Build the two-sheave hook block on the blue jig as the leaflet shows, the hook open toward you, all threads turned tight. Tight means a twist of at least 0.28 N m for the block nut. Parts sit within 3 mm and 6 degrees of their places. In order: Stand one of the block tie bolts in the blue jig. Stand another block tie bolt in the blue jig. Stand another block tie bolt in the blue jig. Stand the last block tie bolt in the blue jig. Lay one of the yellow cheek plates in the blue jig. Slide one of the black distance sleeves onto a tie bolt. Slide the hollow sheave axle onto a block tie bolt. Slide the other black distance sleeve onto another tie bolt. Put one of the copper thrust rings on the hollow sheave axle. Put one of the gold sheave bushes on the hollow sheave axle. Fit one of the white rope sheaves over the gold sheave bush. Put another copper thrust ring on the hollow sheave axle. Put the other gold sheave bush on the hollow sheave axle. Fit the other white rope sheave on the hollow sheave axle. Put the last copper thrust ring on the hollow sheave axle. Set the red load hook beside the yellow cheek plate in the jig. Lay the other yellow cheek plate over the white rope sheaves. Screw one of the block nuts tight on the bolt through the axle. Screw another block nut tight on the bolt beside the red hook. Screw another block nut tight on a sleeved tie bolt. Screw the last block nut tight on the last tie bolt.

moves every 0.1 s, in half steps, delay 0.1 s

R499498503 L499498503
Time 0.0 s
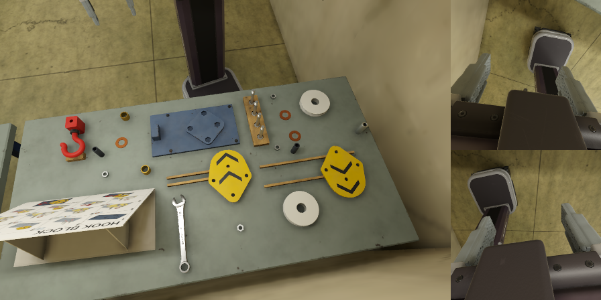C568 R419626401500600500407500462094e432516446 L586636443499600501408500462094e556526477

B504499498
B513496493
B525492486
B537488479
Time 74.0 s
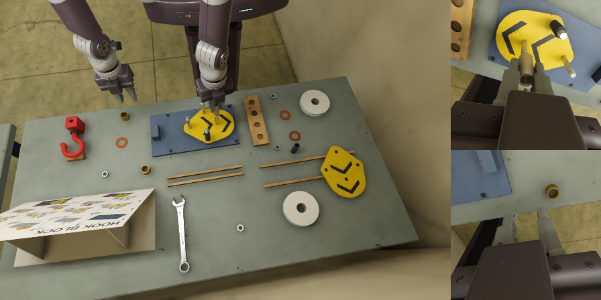C568 R418672363500600500401500484032e423546373 L491672357500600500407500463021e503549377

L504516512
L503512505
L502508504
L501506502
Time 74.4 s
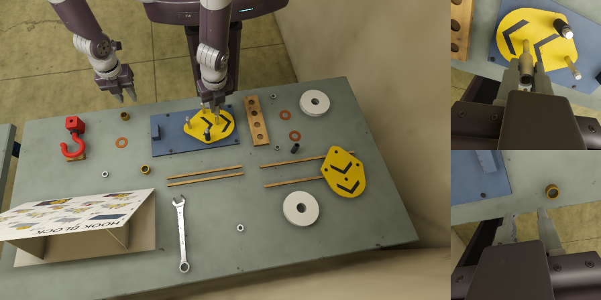C568 R418672363500600500401500484032e423546373 L491676358500600500407500463021e502552376

hold
L501500502
hold
hold
L502514504
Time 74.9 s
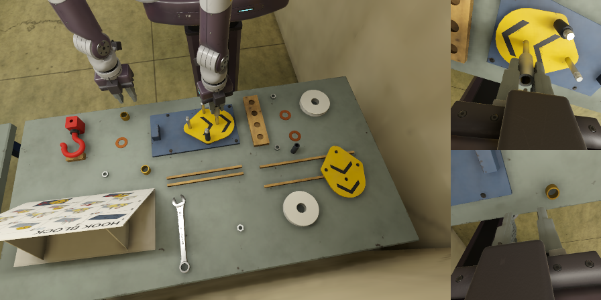C568 R418672363500600500401500484032e423546373 L491677358500600500407500463021e502553376

L502530504
L501542502
L503544501
L503546501
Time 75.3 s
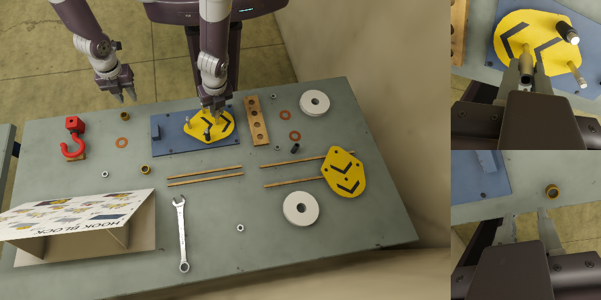C568 R418672363500600500401500484032e423546373 L491684359500600501407501463021e500560373

L501544502
L502536504
L502524504
L502512504
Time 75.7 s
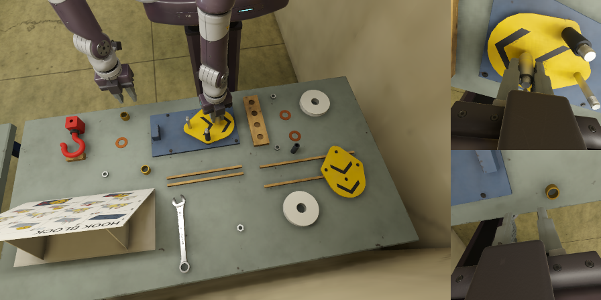C568 R418672363500600500401500484032e423546373 L491692358500600500407500463021e499567371

hold
hold
L501500502500500500514
hold
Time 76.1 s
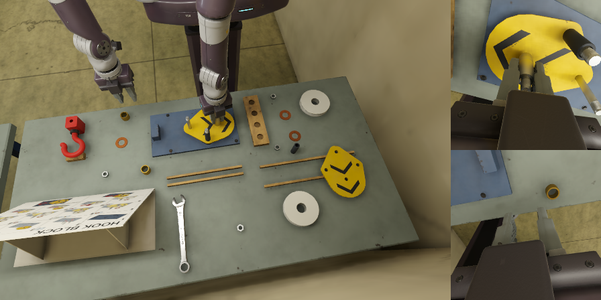C568 R418672363500600500401500484032e423546373 L491694359500600500407500463021e499568371

hold
hold
hold
hold
L504480503
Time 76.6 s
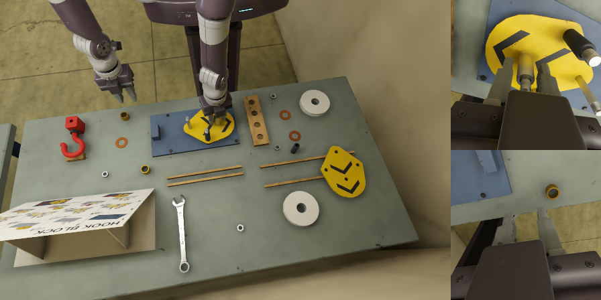C568 R418672363500600500401500484032e423546373 L491694358500600500407500463035e499568371

L504460503
L505438502
L513430498500502500500
L537446488500504500500
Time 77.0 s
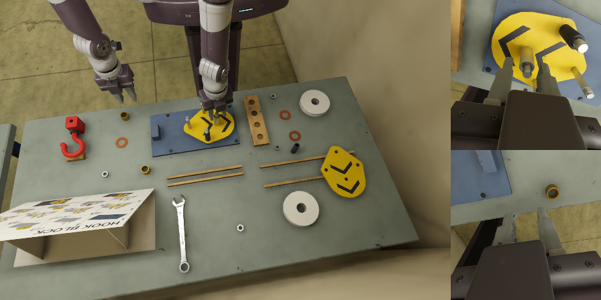C568 R418672363500600500401500484032e423546373 L492685358500600500407500463035e500561373

L563470479500506500500
L585494473500506500500
L598510468502508499500
L604516465502508499500
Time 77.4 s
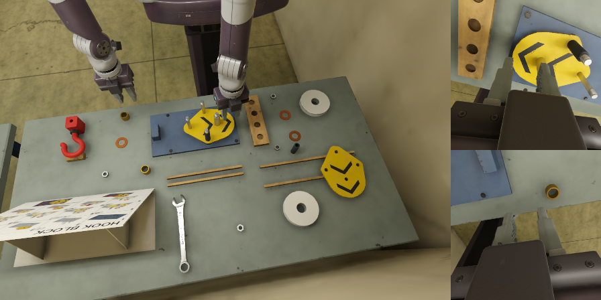C568 R418672363500600500401500484032e423546373 L508680353499600500405500468035e514555369

L604516467499508498500
L604516467497508499500
L604516467499510498500
L606516466499510498500
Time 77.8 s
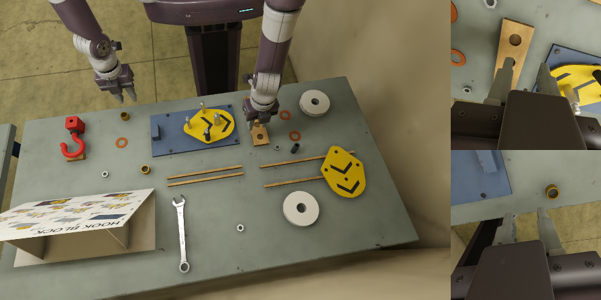C568 R418672363500600500401500484032e423546373 L529684345499600501403499475035e532559364

L604516467499508498500
L601516469499508498500
L593514471499508498500
L578512476499506498500
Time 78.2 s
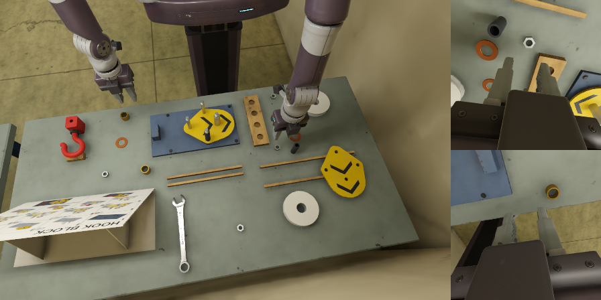C568 R418672363500600500401500484032e423546374 L550687338499600501402499481035e547564362

L563510482499504498500
L545506486499504498500
L529504492
L514500497
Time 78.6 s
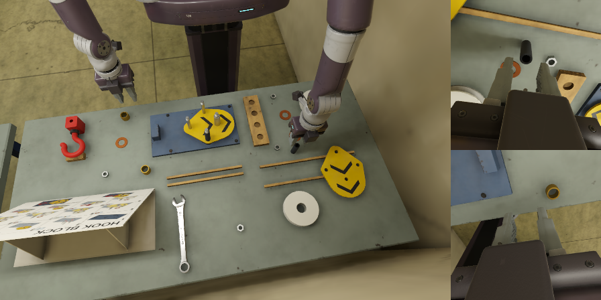C568 R418672363500600500401500484032e423546374 L559689335499600501401499483035e553567362

hold
L501498502
hold
L501500502499500498503
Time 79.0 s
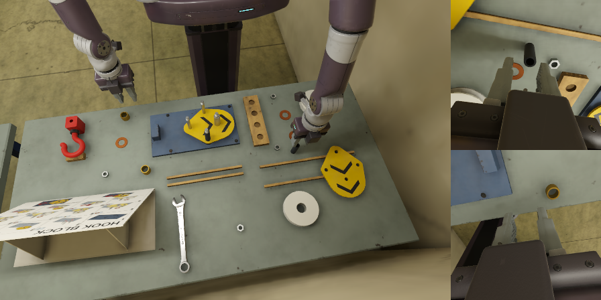C568 R418672363500600500401500484032e423546373 L560689335500600500401500483035e554567362

L496508500
L489518496
L492532497
L496544500
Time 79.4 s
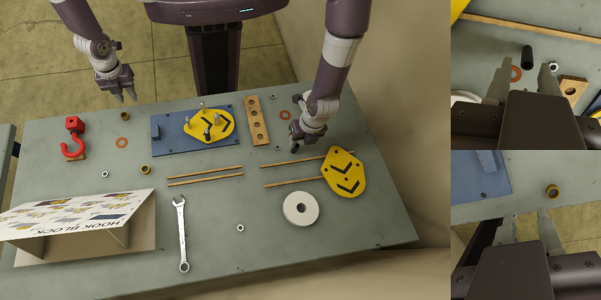C568 R418672363500600500401500484032e423546373 L559692334500600500401500483038e553569361

L499538503
L502526504
L502512504
hold
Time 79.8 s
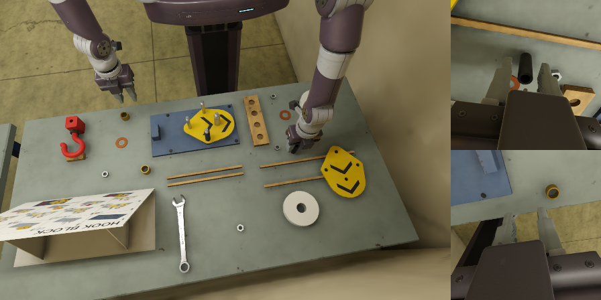C568 R418672363500600500401500484032e423546373 L559699334500600501401500483038e553577359

hold
hold
L501498502500500500462
hold
hold
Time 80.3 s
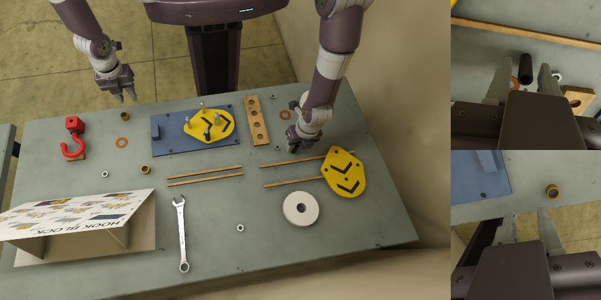C568 R418672363500600500401500484032e423546373 L559699334500600500401500483019e553577359

hold
hold
hold
L493482504
L484468508
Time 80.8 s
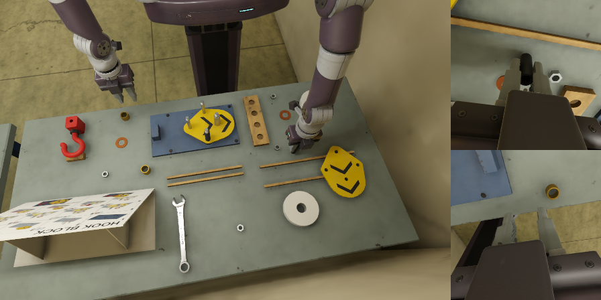C568 R418672363500600500401500484032e423546373 L558699334500600500401500483018e553576360

L466462517
L446464527
L427464533501500502500
L413464540
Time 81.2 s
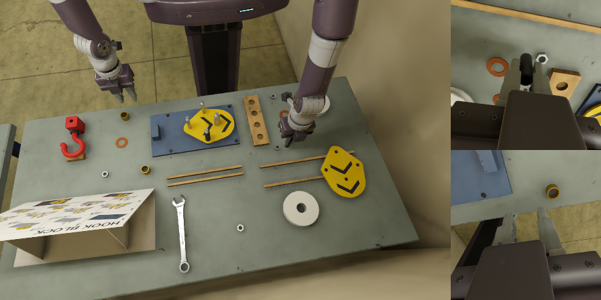C568 R418672363500600500401500484032e423546373 L550692338501600500401501483018e548569360

L405464543
L406464545
L406464545
L405464546
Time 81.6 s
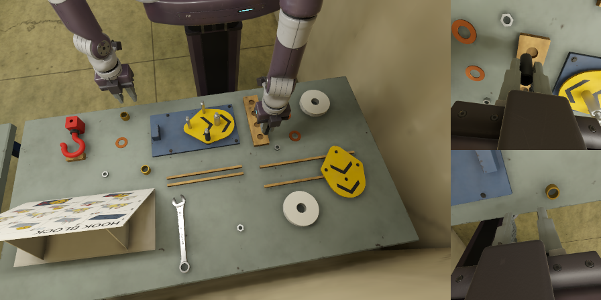C568 R418672363500600500401500484032e423546373 L528683348501600500401501483018e530558365

L403464547
L404464544
L405464546
L405462546
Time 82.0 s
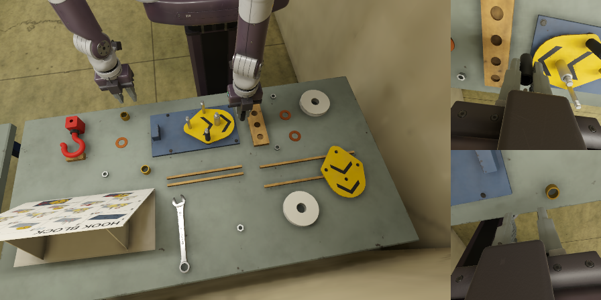C568 R418672363500600500401500484032e423546373 L510677356501600500401501483018e517553370

L405462546
L406464545
L410466543
L419472539
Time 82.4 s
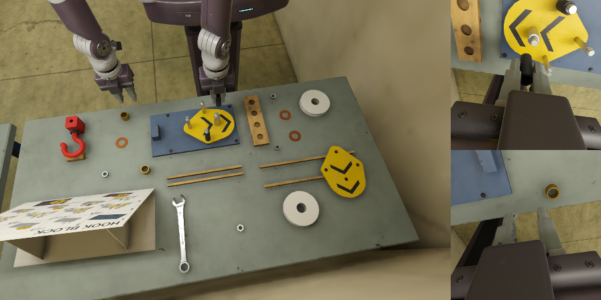C568 R418672363500600500401500484032e423546373 L491670365501600500401501483018e503546381

L436494533
L455516525
L473526514
L491522505499500503500
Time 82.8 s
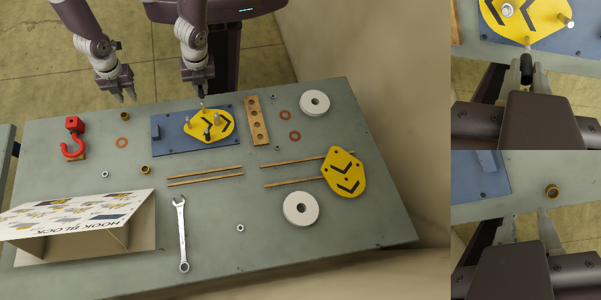C568 R418672363500600500401500484032e423546373 L478670370501600500401501483018e494546388

L499512503
hold
hold
hold
L507510501
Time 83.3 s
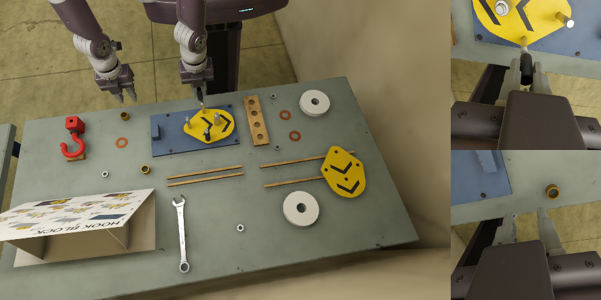C568 R418672363500600500401500484032e423546373 L478672371500600500401500483018e493549387

L509518500
L507518501
L503510501
L501508502
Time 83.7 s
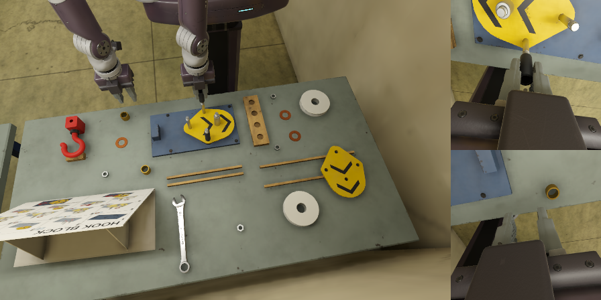C568 R418672363500600500401500484032e423546373 L479676370500600500401500483018e492551385

L502506504
L502504504
hold
hold
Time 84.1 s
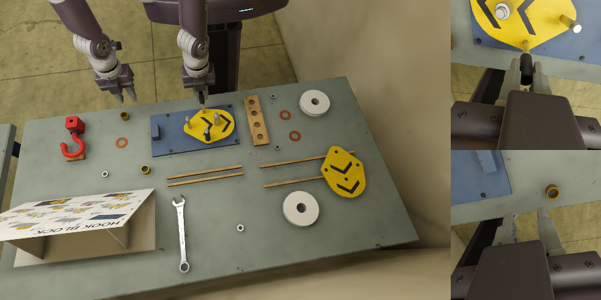C568 R418672363500600500401500484032e423546373 L479677370500600500401500483018e492552385

hold
L503514501
L501530502
L502542504
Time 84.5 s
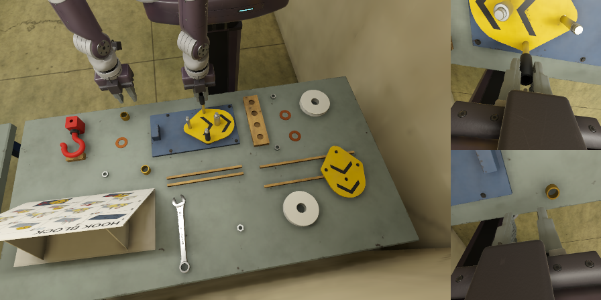C568 R418672363500600500401500484032e423546373 L479680370500600500401500483018e491556384

L501544502
L501546502
L502544504
L502536504
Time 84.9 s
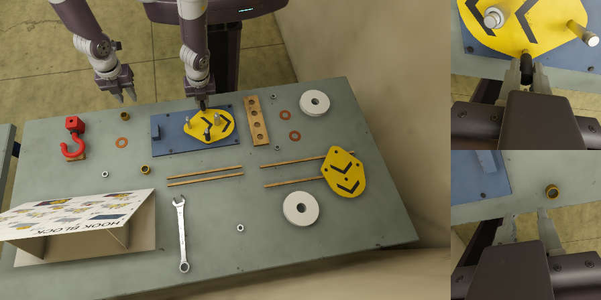C568 R418672363500600500401500484032e423546373 L478689370500600500401500483018e489563382

L504524503
L501512502
hold
hold
